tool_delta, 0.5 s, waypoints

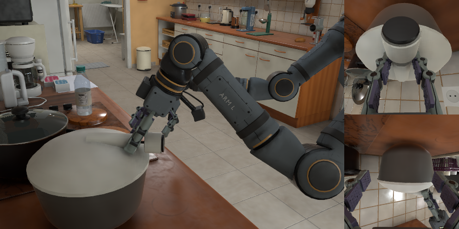R -68 402 869, -45 49 -75, 86 0 -51, 106. L -78 314 632, -49 87 9, -5 7 -100, 37. Camera 1371, 1 37 93, 100 -2 0

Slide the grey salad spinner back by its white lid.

R500500500 L487611496519503539464
